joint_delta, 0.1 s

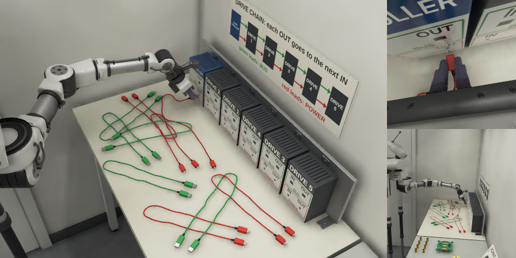R joints -66 91 96 69 -89 -55 -7, 892 338 54, 50 3 -86, 5 -100 0, 14. Torso joints 618. Base. Camera 337 -820 1053, 32 66 -68, 90 -43 1

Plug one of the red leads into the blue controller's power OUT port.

R514497497479499498508487 B500500500
